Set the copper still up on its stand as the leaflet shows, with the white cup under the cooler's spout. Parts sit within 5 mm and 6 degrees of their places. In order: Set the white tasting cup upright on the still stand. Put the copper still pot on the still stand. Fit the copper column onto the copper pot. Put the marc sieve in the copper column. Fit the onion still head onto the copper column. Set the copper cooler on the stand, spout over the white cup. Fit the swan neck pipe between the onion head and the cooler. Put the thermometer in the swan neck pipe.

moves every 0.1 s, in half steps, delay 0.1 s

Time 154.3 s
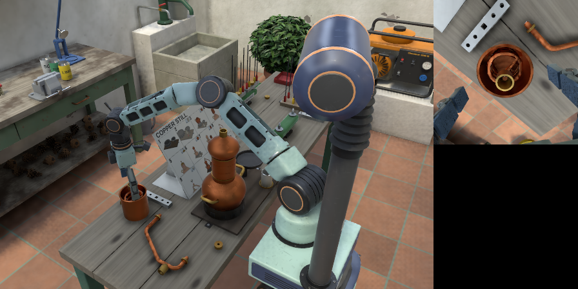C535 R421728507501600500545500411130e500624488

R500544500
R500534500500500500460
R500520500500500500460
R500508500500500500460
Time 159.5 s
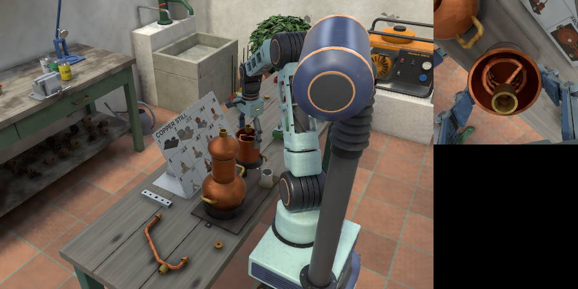C535 R533706553501600501452500588096e549590478

hold
hold
R500498500
R504500501
R506504502500498500500
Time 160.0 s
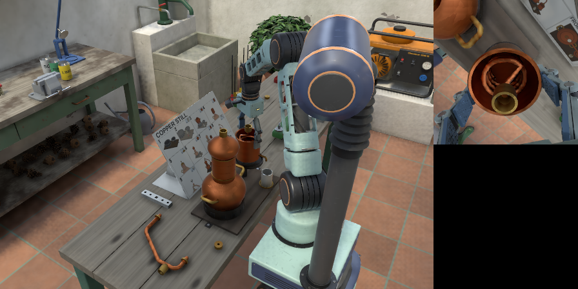C535 R533706553502600501452499588096e549590478

R508506502
R506504502
R506504502500498500500
R504506501
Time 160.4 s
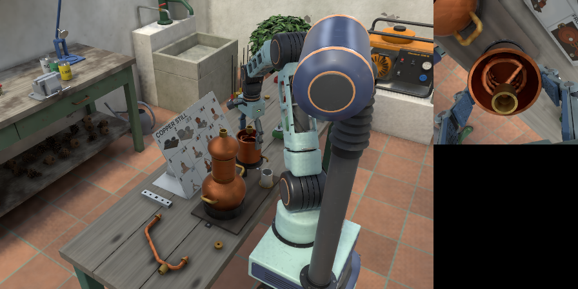C535 R534708553502600501451500587096e550591479

R502508501
R500508500
R501506498
R501506498
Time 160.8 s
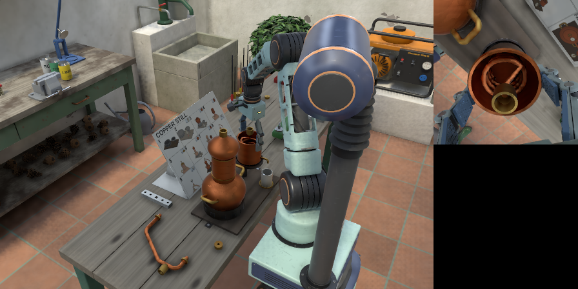C535 R535710553502600501451500587096e550591480

R500504500
R500504500
R500502500
R500504500498500501526
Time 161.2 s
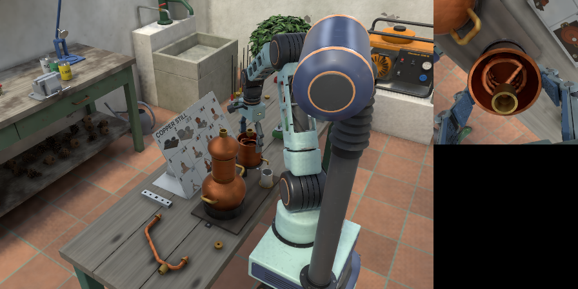C535 R535712553502600501451500587096e549592481

R500502500
R501502498500500500500
R501500498
hold
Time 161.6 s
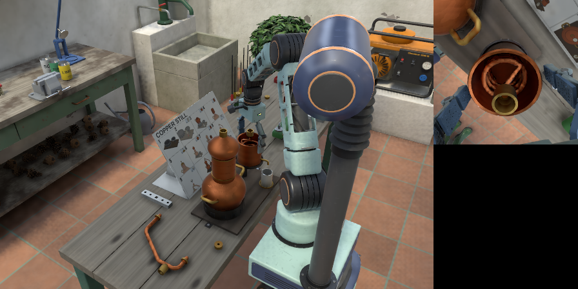C535 R535712553501600501451500587122e549592482

hold
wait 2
R500500500500500500464
hold
hold
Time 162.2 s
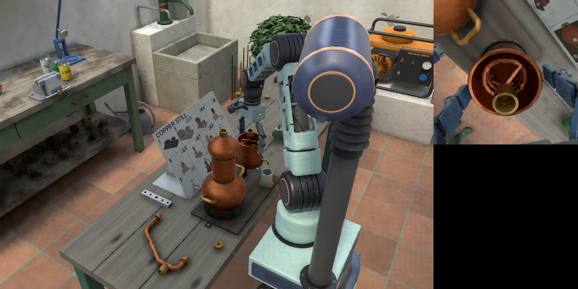C535 R535712553501600501451500587115e549592482

hold
hold
hold
R500500500500502500500
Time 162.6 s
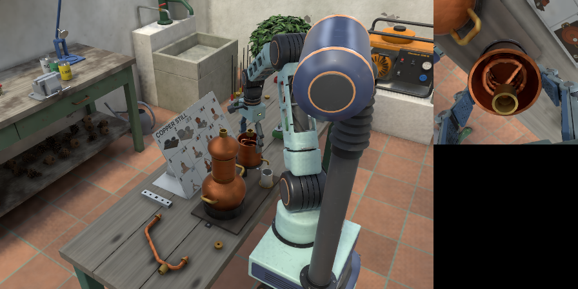C535 R535712553501600501451500587096e549592482

R500498500500504500500
R500496500500506500500
R500496500500508500500
R500498500500508500500
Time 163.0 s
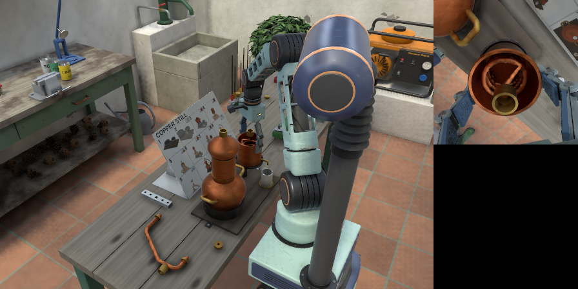C535 R535712553501600501454500589095e549592481

hold
R500500500500504500500
R500500500500502500500
R500500500500500500526
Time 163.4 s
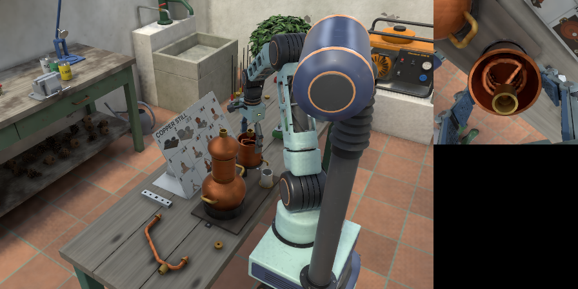C535 R535712553501600501457500590095e549592482

hold
hold
hold
hold
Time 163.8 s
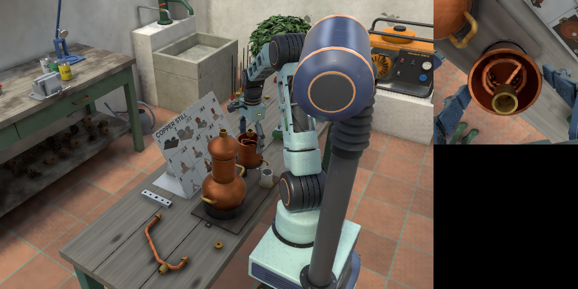C535 R535712553501600501457500590122e549592482

hold
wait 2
R500480500
R500460500
R498448499
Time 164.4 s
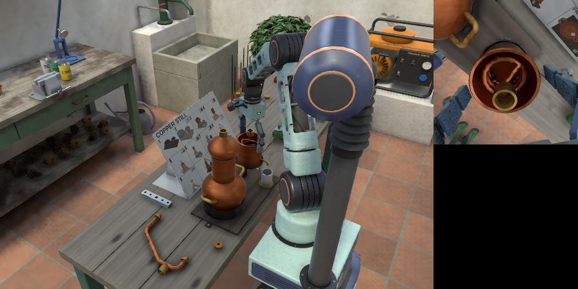C535 R535709553501600501457500590122e549592481

R498446499
R500444500
R501444496500500500460
R501440488498494499460
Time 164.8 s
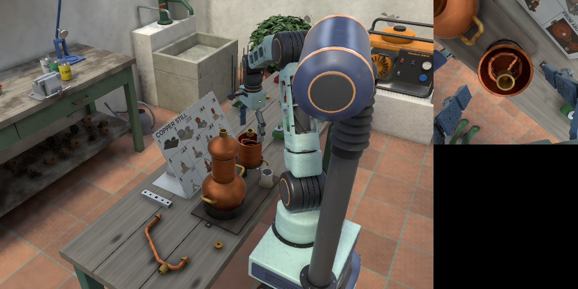C535 R535697553501600501457499590122e550588475

R498438470497490497460
R482436447497484497460
R461432426496478499460
R446434413494472498460
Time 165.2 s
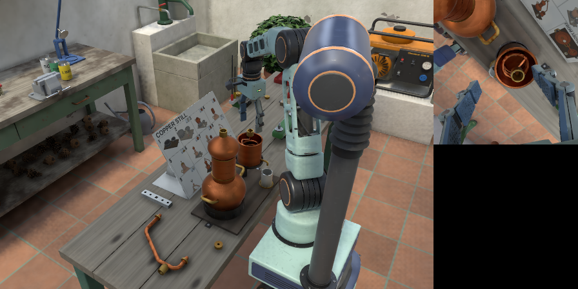C535 R532683544502600500448501586083e551584466

R437438408494468498500
R431448409492468498500
R427456408492466498500
R421468408492464500500
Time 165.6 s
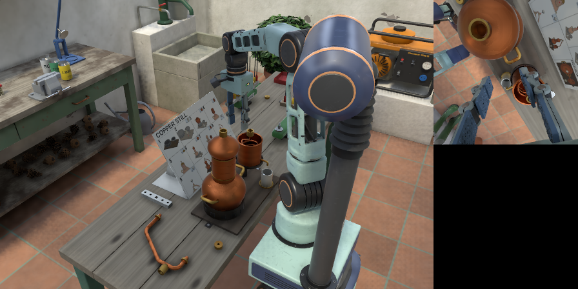C535 R518670525504600497430505571050e551580451

R415480406490462499500
R410498409490462499500
R410512415491462502500
R409528419489462501500
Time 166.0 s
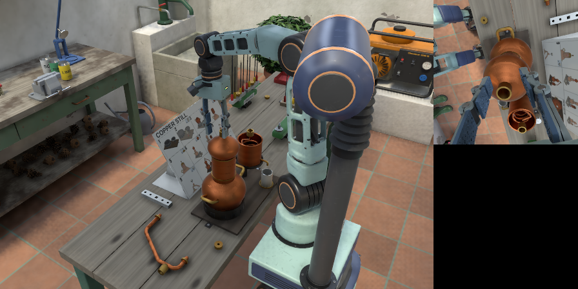C535 R499667505506600492413509548050e550579444

R406540422489460503500
R405552428489460503500
R411558434491462503500e457516546
R413564441490462505500
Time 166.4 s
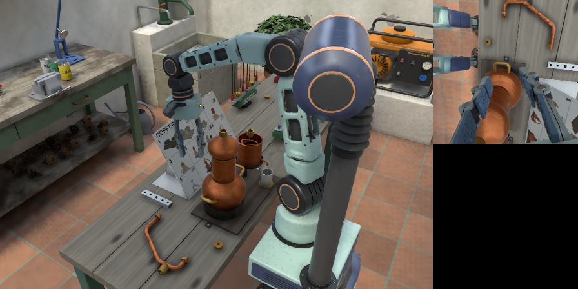C535 R478676488509599487402511519050e543580449

R415572443490462505500
R418580445490464505500
R425588444489464507500
R432594449491466508500
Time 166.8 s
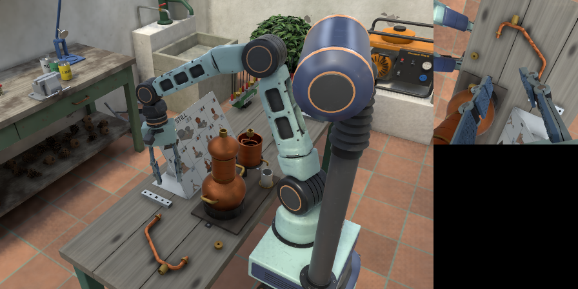C535 R460693476511598483401509490050e530586461

R439602453492468506500
R451606461492472506500
R462608466492474506500e440558541
R476596474494480507500
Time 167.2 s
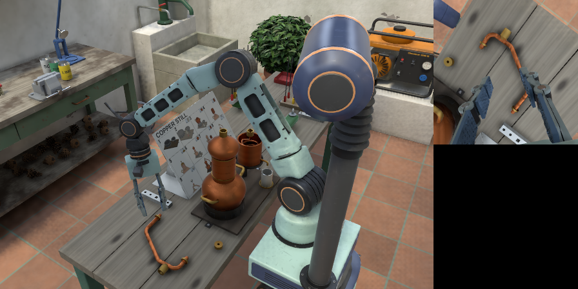C535 R448716466513597479406505466050e514598469

R486582483496486507500
R493560489496490505500
R498538493499494504500
R501518498499498502500
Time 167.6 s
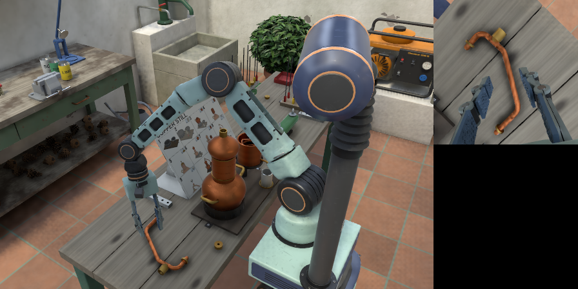C535 R445732462512597477410501456050e505608475

hold
hold
hold
hold
hold
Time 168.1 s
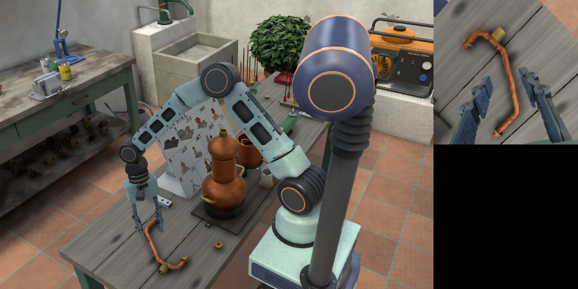C535 R445733462512597477410500456050e504609476

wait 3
R500520500
R499540498502500501500
R499554496
R498558493502502501500
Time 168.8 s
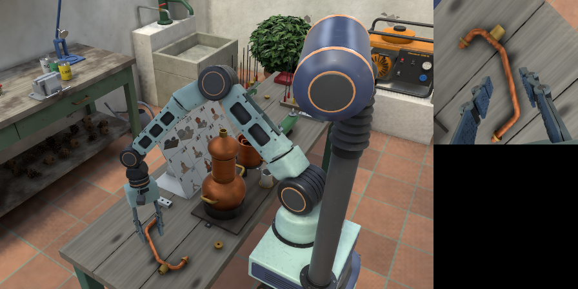C535 R445739462511597478410500456050e503611476

R500558494
R502550492
R502540492
R502532492500500500460
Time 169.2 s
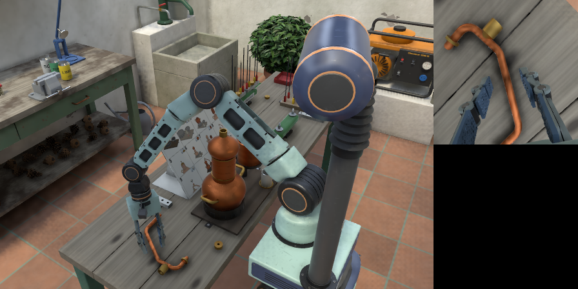C535 R445751460511597478410501456050e497617477

R501520496500500500460e494512507
R501506498502500501460e500504506
R500502500500502500490e501502502
R500502500500500500471
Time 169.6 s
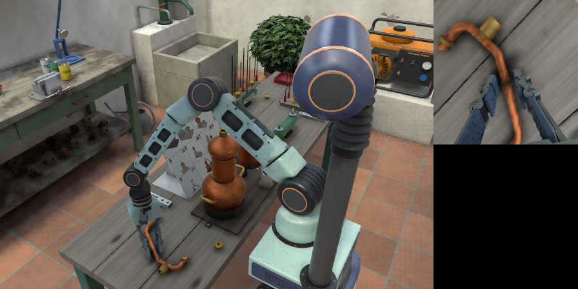C535 R446754459511597479410501456022e495620478

hold
R502500501500500500500
hold
hold
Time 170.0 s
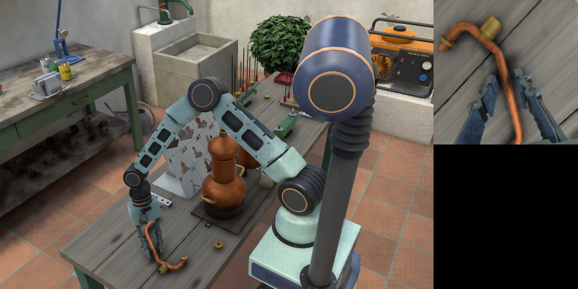C535 R446754460511597479410501457031e495620477

hold
hold
hold
R498476499499502498500
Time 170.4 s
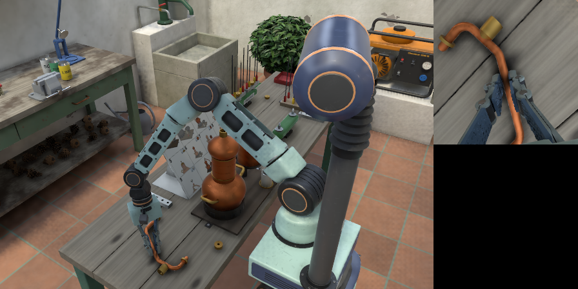C535 R446754460511597479410501457013e495620478

R498448501495504494500
R496418507490510491500
R495396511481516488500
R497382516475522486500
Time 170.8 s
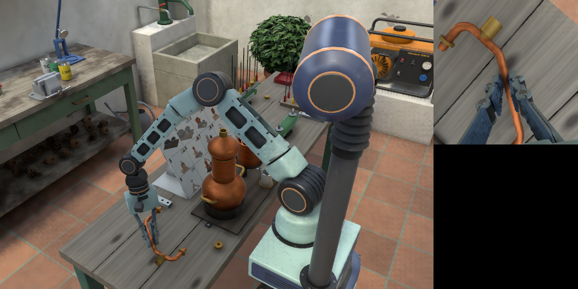C535 R445741460515595473408503462012e499616478

R501374519468526488500e548482535
R506374523464528494500e556484542
R509374528461530497500e565482540
R514378531461532505500e575478537
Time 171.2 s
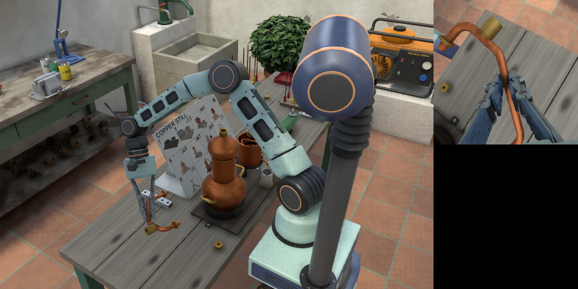C535 R446714465512585448402502481012e510611484

R516380536461536511500
R522384540464536516500
R524390545468536522500
R526400545474536526500
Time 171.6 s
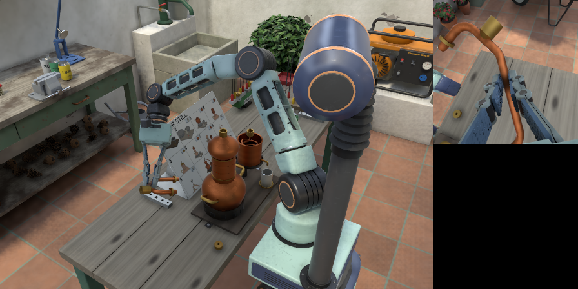C535 R449688473487567427401489508012e528604490

R529404548477538529500
R535406552482538532500
R536412554486538533500
R539416558492538533500
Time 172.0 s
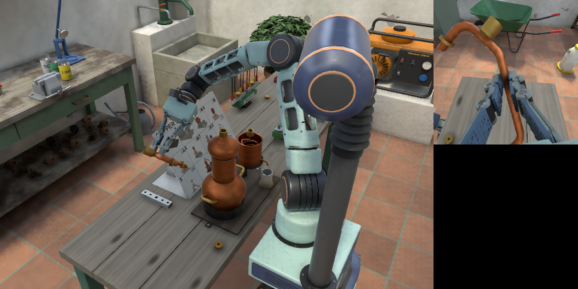C535 R456667484451549428413470539012e549594485

R545418559496538534500e568464439
R548424558499538533500
R553430561503540532500
R560438564507540531500
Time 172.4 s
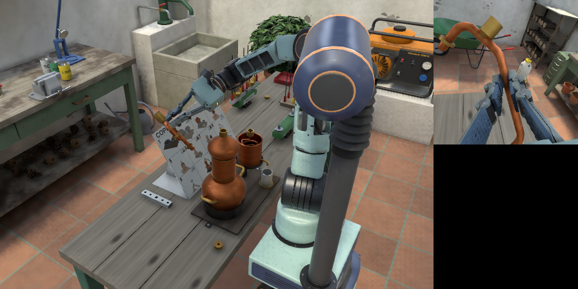C535 R467649497421531448440451563012e564586471

R568444566510540530500
R579452571512540529500
R587464572515540527500
R595478572517542526500
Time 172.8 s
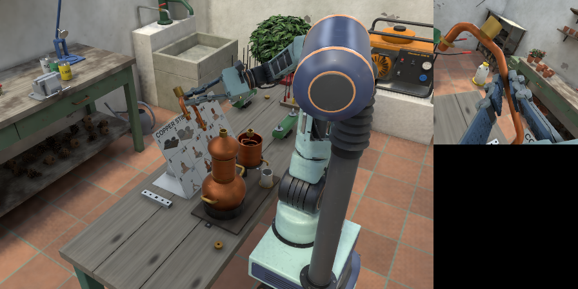C535 R483637512404515478474434571012e565580455

R603494568520540523500
R610510566521540521500
R605524560520538516500
R599546552521536514500e564518531
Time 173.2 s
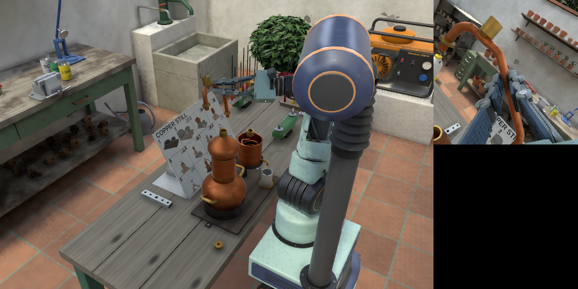C535 R507637526401499510507422562012e568580452

R587564536517532511500e578526540
R565570521514526508500
R538564507512518503500
R517556499506510500500
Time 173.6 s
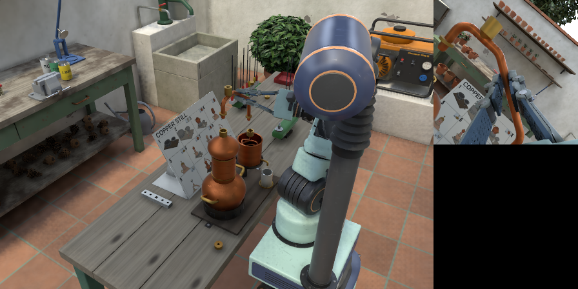C535 R524651533406489532526416548012e584585460

R507544498502504501500
R501522498
R498506499
R498500499501500498500
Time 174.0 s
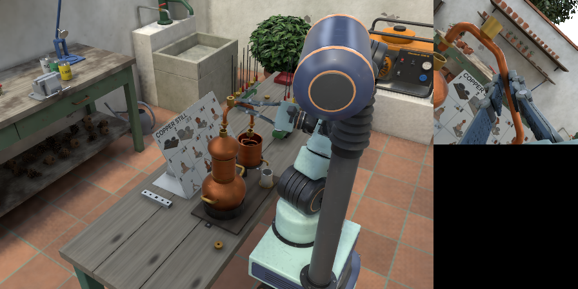C535 R526659533407487535528415545012e591590466

hold
R500500500
R499502502499500502500
R497506503
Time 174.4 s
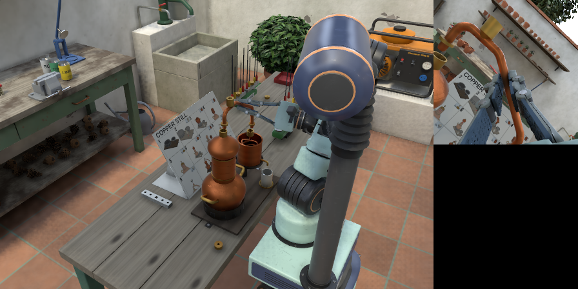C535 R525659533407488535528415545012e591590465

R496508505
R497508503
R499508504
R499508504498502501500
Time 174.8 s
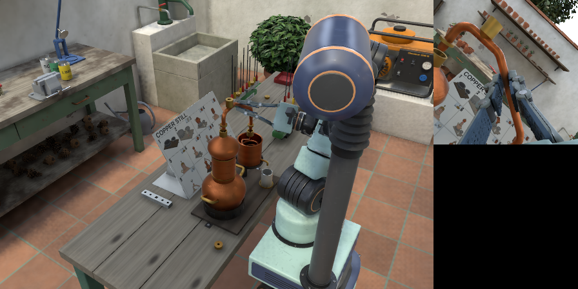C535 R525661533407487535528415545012e592592467

R499508502
R498510499
R500510500
R500510500
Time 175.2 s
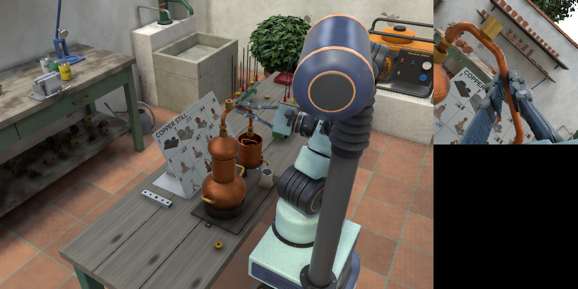C535 R524663534407487536529416545012e593593469

R500508500
R500508500
R500508500
R500508500
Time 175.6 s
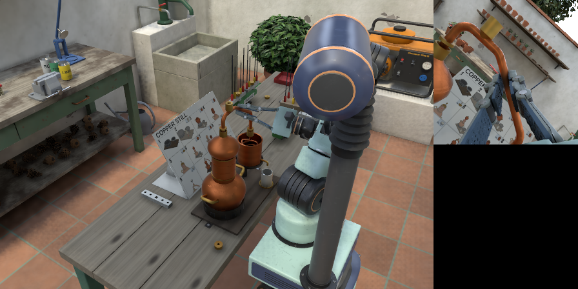C535 R525665534407487536529416545012e595594471

R500506500
R500506500502500501527
hold
hold
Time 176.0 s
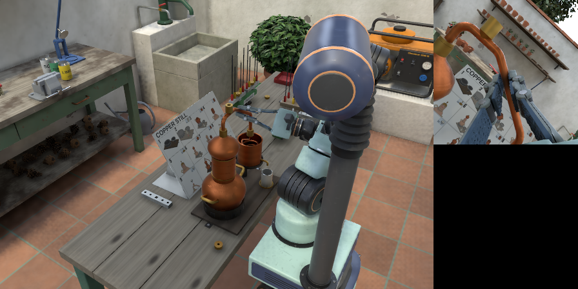C535 R524666534407487536529416545015e596596472

hold
hold
hold
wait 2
R519502493
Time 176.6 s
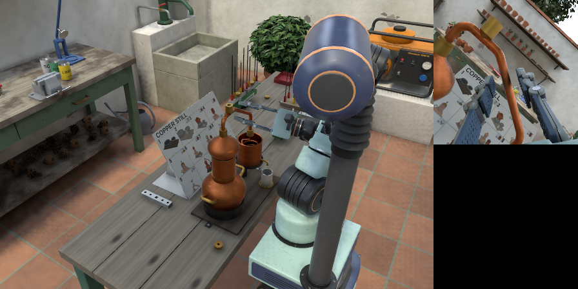C535 R525666534407487536529415545040e596596472

R539506487
R556508481499494496500
R563510483500486492522e520504483
R567512499502478486500e520510496
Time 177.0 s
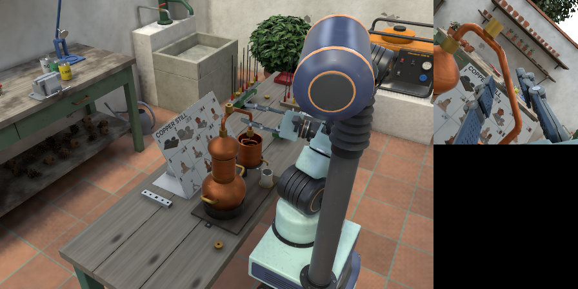C535 R532667531407488534527415545039e598596470

R569516520504474480500e517516513
R558520551504468474500e513526535
R543524573503464468500
R525528585504466464500
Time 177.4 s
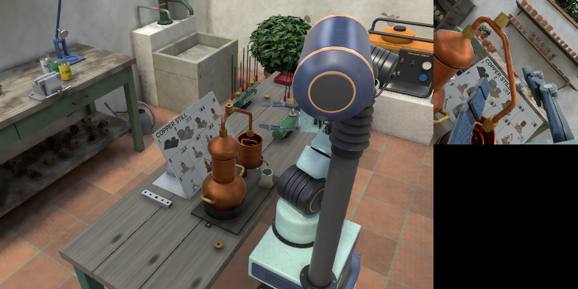C535 R546671535401502515505412547061e602600473

R512534585506468460500
R503540580506468458500
R500546577509470457500
R495550574511474457500
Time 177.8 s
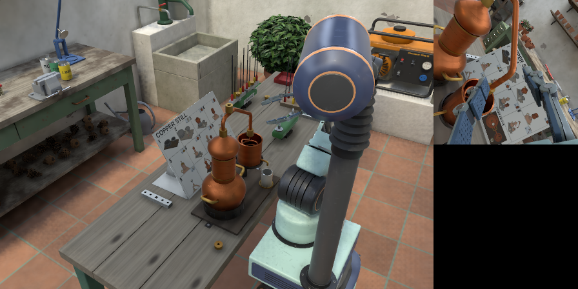C535 R551678552406531489467415541061e598609488

R490552570511476455500
R486556567514476454500
R485558566516476453500
R486560563518478453500
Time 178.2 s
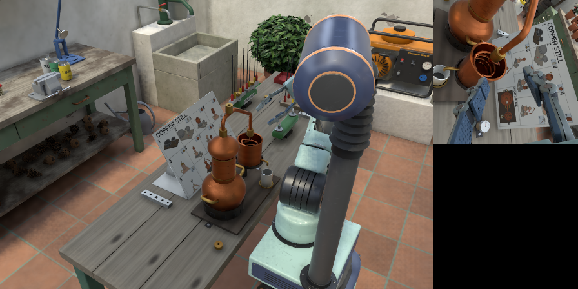C535 R550689568425561475434429525061e588619503

R484562562520480454500
R482568561524482455500
R480574559526482455500
R481580557528480456500
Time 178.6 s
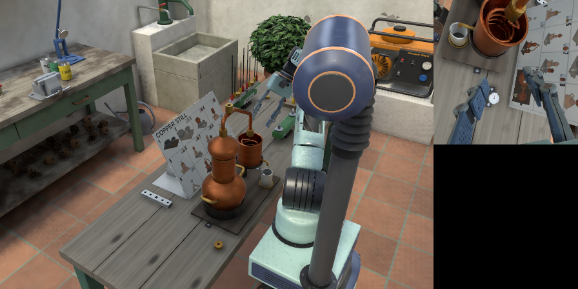C535 R547703581455586475411455504061e573626512

R480588554528482456500
R478594546528484460500
R477592535527484466500
R483570522521488477500
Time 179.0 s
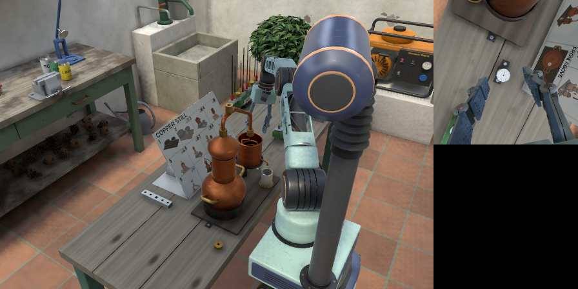C535 R544721593488599489402486486061e557630515

R486552511515492486500
R493528504
hold
hold
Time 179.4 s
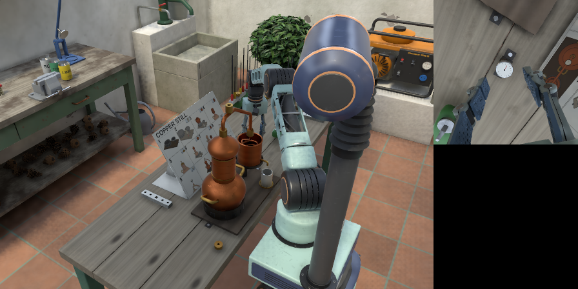C535 R541733596500600499402500479061e550630515

hold
hold
R501516498501500498500
R503534497
R501546496
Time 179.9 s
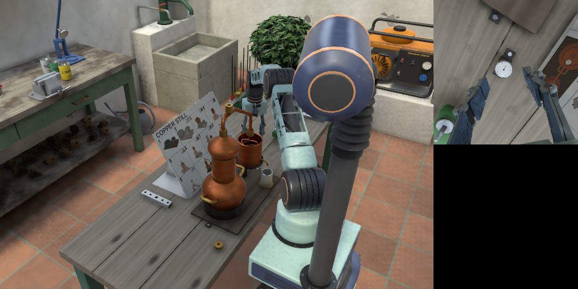C535 R541734596501600500402501479061e550631515

R502548499
R500538500
R500528500502500501462
R500516500
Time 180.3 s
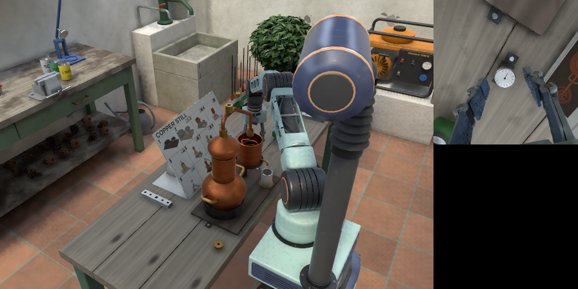C535 R542744595501600499402501479062e550635517

hold
R500502500
hold
hold
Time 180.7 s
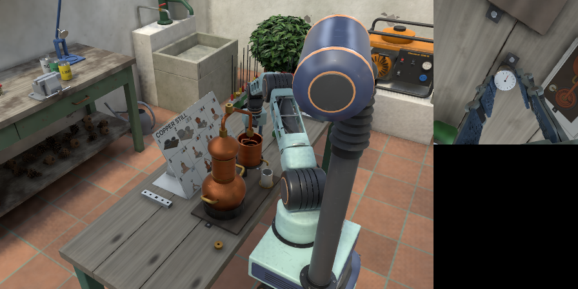C535 R542746595501600500402501479035e550636517

hold
hold
R500486500
R500470500
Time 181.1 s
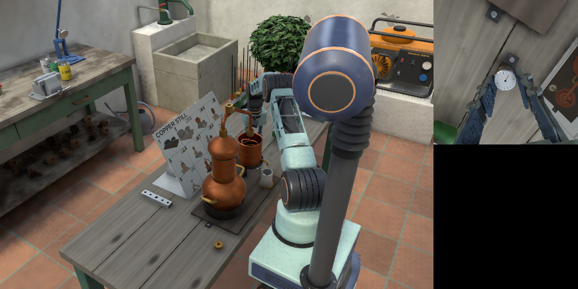C535 R542746595501600500402501479034e550636517

R500460500
R496458501
R485450502
R474440496
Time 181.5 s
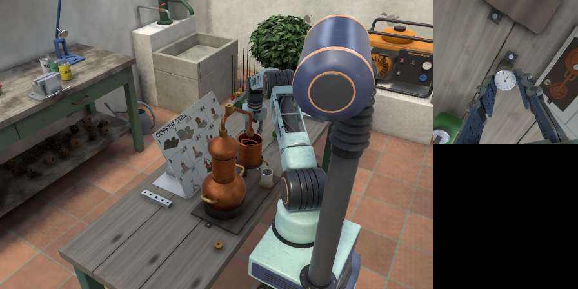C535 R541738595501600500402501479034e550631516

R465426485499500498500
R459412475
R456408464
R458412458
